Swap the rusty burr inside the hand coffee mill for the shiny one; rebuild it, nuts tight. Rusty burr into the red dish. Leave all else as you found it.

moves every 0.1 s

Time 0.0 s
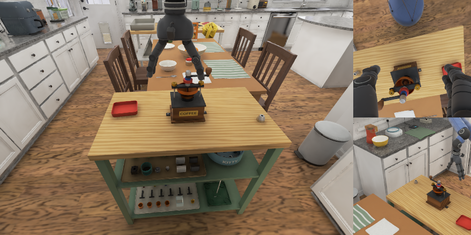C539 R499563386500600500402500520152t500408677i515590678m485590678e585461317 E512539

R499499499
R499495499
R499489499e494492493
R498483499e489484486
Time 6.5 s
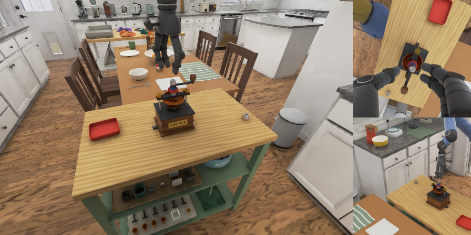C538 R493560403500600500443500582048t500461677i515531678m485531678e579460331 E497538

R506510504501506500500t500506499i500493499m500493499
R501507501501503500500t500503500i500499500m500499500
R500503499t500506498i500496499m500496499
R499501498t500502500i500502500m500502500
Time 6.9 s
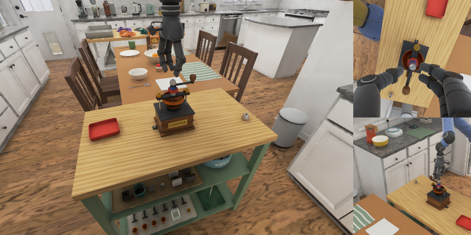C538 R495564404500600500449500586037t500468676i515527678m485527678e581462333 E497538

hold
hold
hold
R499500499500505500500
R499500499500511500500
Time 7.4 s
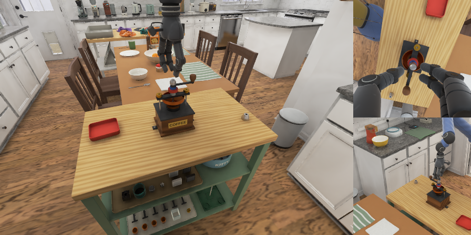C538 R495564404500600500451500587037t500469676i515529678m485529678e581463334 E497538

R499501500500515500500e500505505
R499501500500516500500
R499501499500514500500
R499503499500511500500
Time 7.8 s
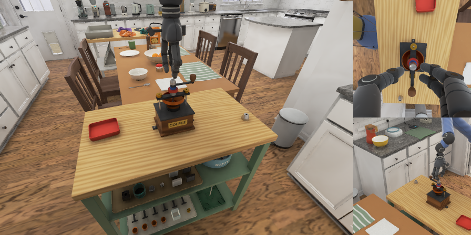C538 R496565405500600500471500596037t500469676i515529678m485529678e582465335 E497538

R499510499500507500500
R499517499
R499520499
R499517498e501508507
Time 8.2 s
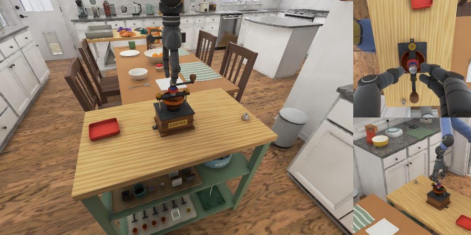C538 R495572405500600500477500597037t500469676i515529678m485529678e584469339 E497538

R499511498
R499505498
hold
R499500499
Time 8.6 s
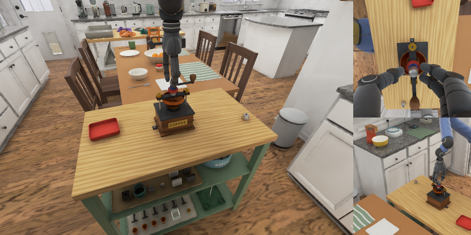C538 R496575405500600500477500597037t500469676i515529678m485529678e584470339 E497538

hold
hold
Rt500503500i500497500m500497500
Rt500511500i500489500m500489500
Rt500511500
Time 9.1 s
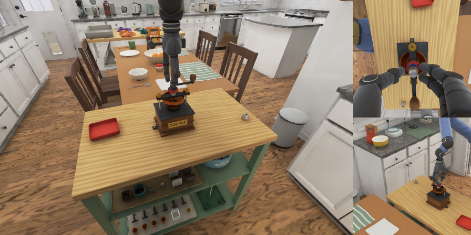C538 R495576405500600500477500597030t500473676i515526678m485526678e584470339 E497538

Rt500511500i500489500m500489500
Rt500506498i500496499m500496499
Rt500513494i500491496m500489496
R499499499500499499500t500515492i500490495m500487494
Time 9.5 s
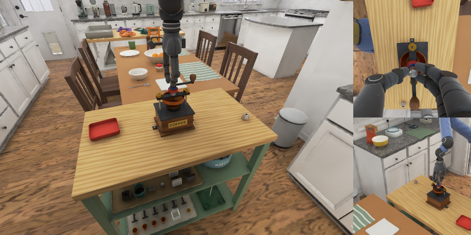C538 R495576405500600500477500597013t500482676i515516677m485519678e584470339 E497538

R499498499500490499500t500510495i500495498m500490496
R500498499500479500500t500513494i500493497m500488495
R500498499500466501500t500516492i500491496m500486494e497492494
R500498500500456501500
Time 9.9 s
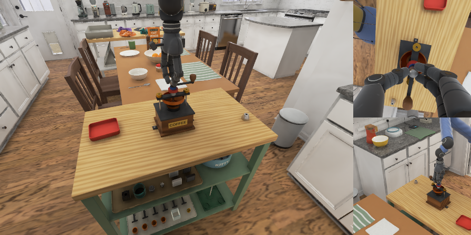C538 R496576404500600499450500586012t500482675i515514676m485518677e583468338 E497538

R500497500501451500500t500519491i500490496m500484493e491487490
R500497500500450500500t500522489i500488495m500481492
R499497501500449500500t500525487i500486494m500479491e488487489
R499498501500448500500
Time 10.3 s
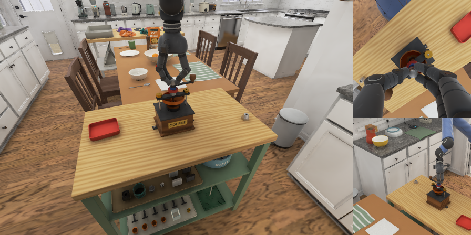C538 R496576405500600499405500530011t500482675i515513675m485518677e579462333 E497538

R499497501500447500500t500527487i500485494m500478491e487486488
R498497501500447501500t500526487
R497497501500447501500e485486487
R497498501501448501500
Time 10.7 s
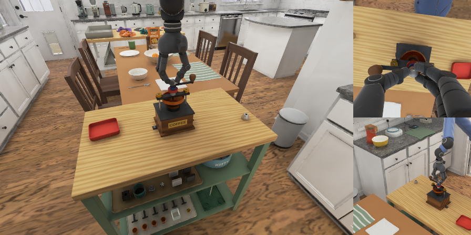C538 R496576405500600499411500454010t500483675i515513675m485518677e573455327 E497538

R496497500501447500500
R496498500500446500500e480487487
R496497500500445500500e478486486
R496497499500445501500e480488487
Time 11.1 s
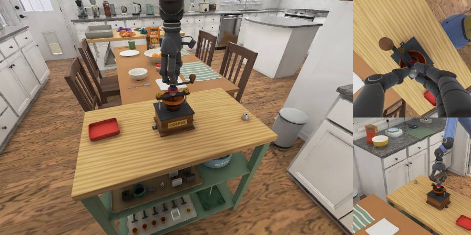C538 R496576406501600500471500404010t500483675i515513676m485518677e565449321 E497538

R495498499500446501500e480490487
R496497498500449501500e482492489
R496497498500450500500e489496495
R496498497500451500500e496500500
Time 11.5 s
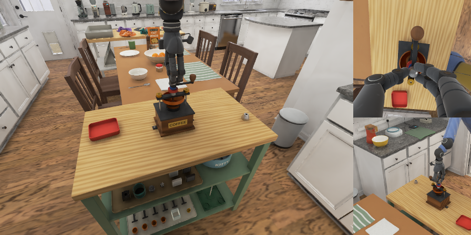C538 R496576406500600500546499411010t500483674i515513676m485518677e558445316 E497538

R496498497500452501500e500501502
R496497496500453501500e500501502
R497497496500452500500m500477490e500502502
R497498496500452500500e500502503
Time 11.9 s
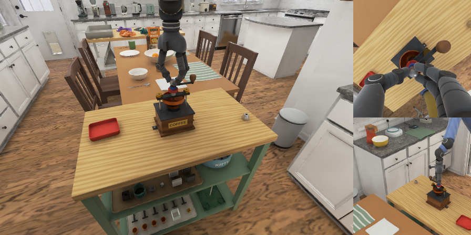C538 R495575406500600500593500463010t500483674i515513676m485518677e558445315 E497538

R497498496500452500500e500501503
R498498496500452500500e500501502
R499498496499452500500e500502502
R499498496499452500500e500502502
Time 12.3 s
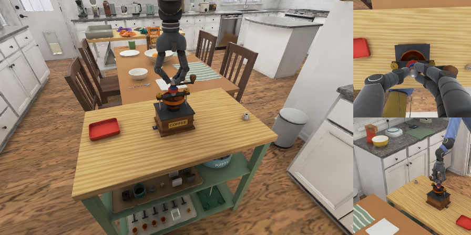C538 R495576406500600500594500533010t500483674i515513676m485518677e558445315 E497538

R499498496500452500500e501502502
R500497496500452500500e501502502
R500498497499463500500e500502503
R500498498499482500500
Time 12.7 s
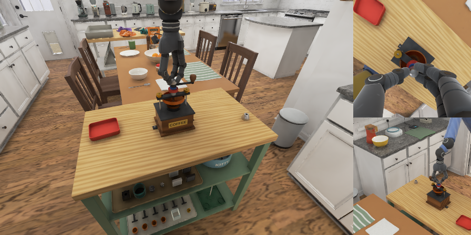C538 R495575405500600500555500584010t500483674i515513676m485518677e558444315 E497538

hold
Rt500525488m500476489
hold
Rt500513495i500492497m500487495
R500498498501503500500t500500499i500499500m500499500e505504507
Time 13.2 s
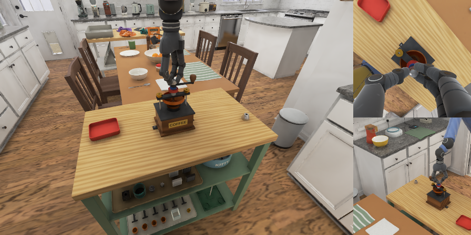C538 R495575405500600500551500586011t500483675i515514676m485518678e558444315 E497538

R500498498501505500500t500499500i500501500m500501500e509507510
R500499498500506500500t500498500i500502500m500502500e509508511
R499499498500508499500t500498500i500503500m500503500e510510513
R499499498500512499500
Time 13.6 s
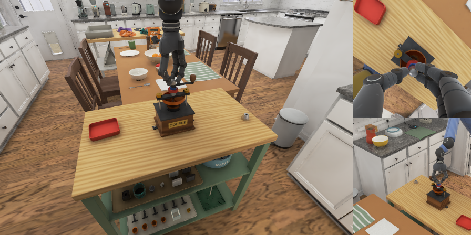C538 R495575405500600500559500580017t500480675i515517676m485522678e563447318 E497538

R499499499500524500500
R499499500500540500500t500500499i500501499
R499500500500551500500
R498499500500554500500
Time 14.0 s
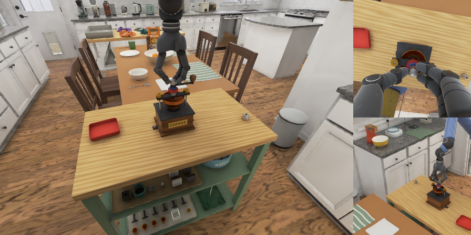C538 R495575405499600500595500531018t500479674i515518676m485523678e569452323 E497538

R498499500500553499500
R498499500500552499500
R499499499500552499500
R500499499500552500500e511516515
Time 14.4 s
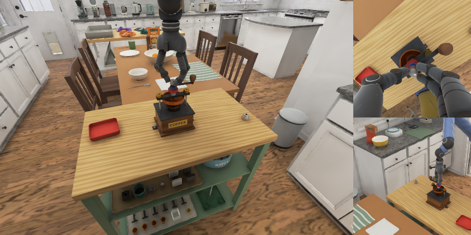C538 R495575406500600500590500456019t500479674i515519676m485523678e575458330 E497538

R500499499500552500500i500499500
R499499500500552499500
R499499500500552499500
R500500499500551500500e509516513
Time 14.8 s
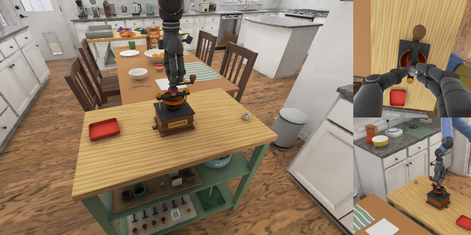C538 R496575406500600500533500406019t500479674i515518676m485523678e580465336 E497538

R500499499500551500500
R500499498500550499500i500498500
R500499498500550499500e506515512
R499499498500550499500i500498501
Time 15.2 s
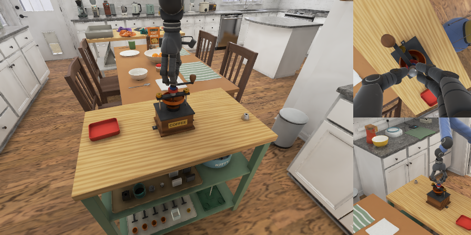C538 R496576406500600500459500409019t500479674i515517676m485523678e584471340 E497538

R499499498500550500500t500501501
R500500498500550500500e506514510
R500499498500550499500t500502500
R499499498500550499500i500500499
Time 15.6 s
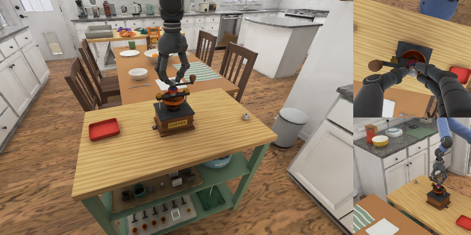C538 R496576405500600500408500460018t500479675i515517677m485523678e587476344 E497538

R499499498500550500500t500502499e504515509
R499499498500549500500
R498499497500547499500e498500501
R498499498500545499500e497496498
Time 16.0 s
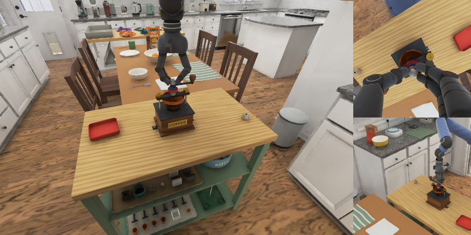C538 R496576405500600500405500531018t500480675i515518676m485523678e588480346 E497538

R498498498501544499500
R498500498500544500500t500502499e502509505
R498499499500544500500e501504503
R498499499500543500500
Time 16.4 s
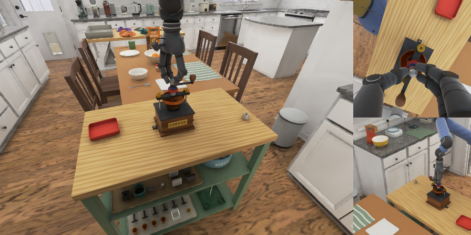C538 R496575405500600500443500582018t500479675i515517676m485523678e588480346 E497538

R497499498501544500500e499500501
R498499499501533500500e497493495
R499497498500515500500
R499498499i500501500
